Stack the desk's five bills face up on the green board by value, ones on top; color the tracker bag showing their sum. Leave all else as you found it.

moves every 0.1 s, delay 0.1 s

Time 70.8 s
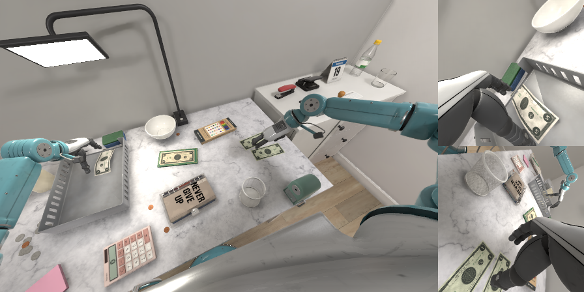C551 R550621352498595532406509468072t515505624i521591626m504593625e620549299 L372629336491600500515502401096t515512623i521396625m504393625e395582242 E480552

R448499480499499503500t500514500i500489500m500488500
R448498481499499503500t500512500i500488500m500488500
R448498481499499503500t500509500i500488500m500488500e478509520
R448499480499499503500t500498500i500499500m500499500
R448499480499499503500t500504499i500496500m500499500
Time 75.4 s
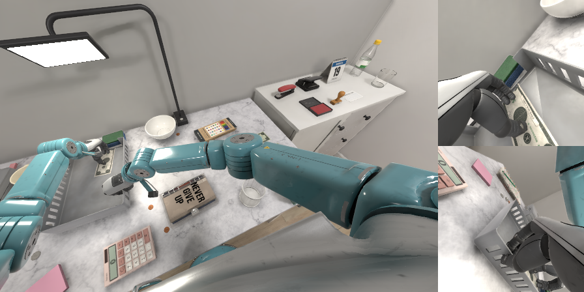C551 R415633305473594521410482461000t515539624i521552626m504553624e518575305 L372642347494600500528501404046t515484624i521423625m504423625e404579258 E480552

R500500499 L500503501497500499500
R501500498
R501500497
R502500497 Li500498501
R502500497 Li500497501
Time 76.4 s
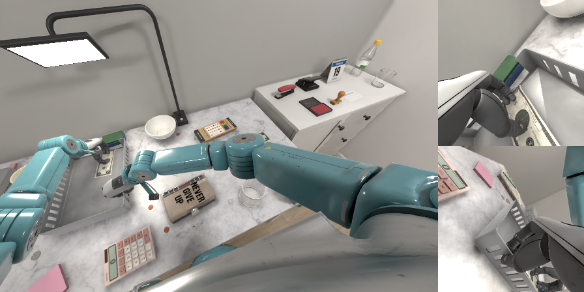C551 R416633303472594521410482461000t515539624i522552626m504553624e520576305 L372642347496600497528498404044t515484624i521426625m504424625e405577261 E480552

Ri498487495 Li500491501
Lm499498501
Li500490501
hold
Li500490500
Li500490500
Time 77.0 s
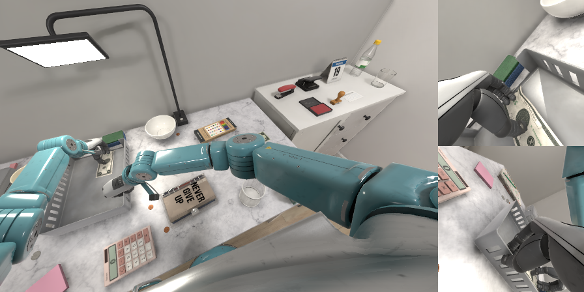C551 R416633303472594521410482461000t514539624i520551626m504553624e520576305 L372642347496600497528498404045t515484624i521425626m504423625e405577261 E480552

Rt503519493i500485493m500495498 Li500489500m500498500
Rt504526489i499480491m501493497 L500504498500500501500
Rt504527488i497480490 L500505497501500501500i500493500
Rt504527487 L501505497
L501506496i500495500
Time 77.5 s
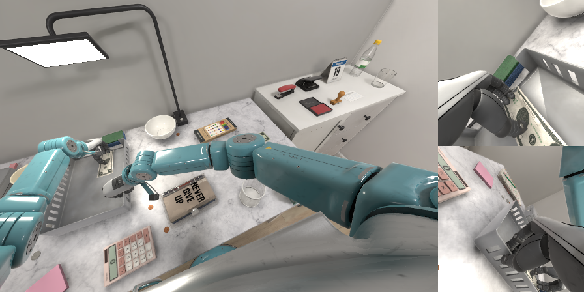C551 R416633303472594521410482461000t515539624i523551626m505552625e520576305 L372642347495600498528500404047t515483624i521420625m504422625e405578259 E480552

L502506495i500497501
L502506494m500501500
R500500500 L503506494t500497500i500502500m500502500
L503506494t501490499i500509499m500504499
L503506493t502482496i500515498m500506498
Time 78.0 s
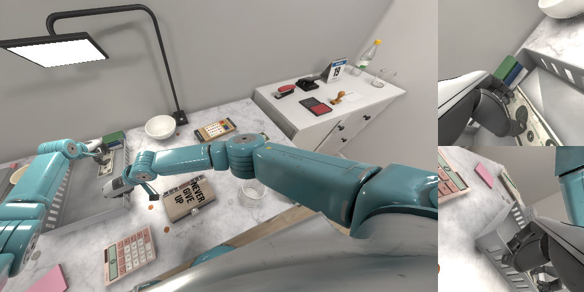C551 R416634302473594521410482461000t514540624i522551626m505552625e520576305 L373642346495600499528501404048t515482624i520416626m504422625e404581256 E480552

L503506493t502479495i500518498m501507498
L502506494t501489498i500512499
L502505495t500502502i501504500m500502501
Rt506526488i497479490 Lt499513504i501497501m500499502
L501505496t499511503i501499501m500500502
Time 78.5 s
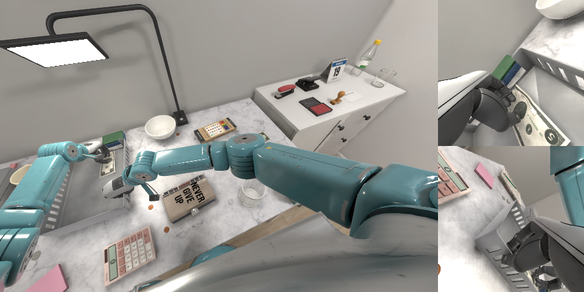C551 R416634302473594521410482461000t515540624i522551626m505552625e520576305 L374643344495600499528501404021t516464621i520428625m505430624e403583253 E480552

hold
Lt500503500
L501506498t500501500i500502500
hold
L501505498
L501501498
L501497499498500499500i501501500
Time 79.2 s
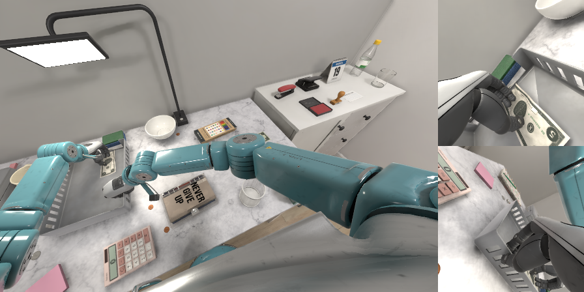C551 R416633302473594521410482461000t515540624i522551626m505552625e520576305 L374642343495600499528500404032t515474624i520426625m504430626e403583252 E480552

L501494500497499499500t500507501i501495500m500494500
L501491502497498499500t500519501i500485500m500483500
R502500498 L501492504496497498500t500525500i500481500m500479500
R503500497 L501493505496497498500i500485500m500483500
R504500496 L502494505496497498500m500491499
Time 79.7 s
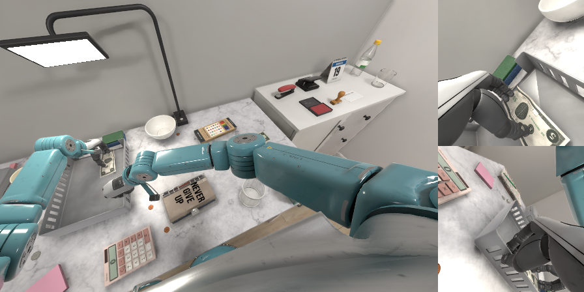C551 R417633302473594521410482461000t515540624i522551626m505552625e521576305 L375639344498600493531494405068t515494625i521410626m504412626e403581255 E480552

R504500495 L502495503496497498500
R505500495 L501497502
R505500496 L501499501
R504500497
R503500497
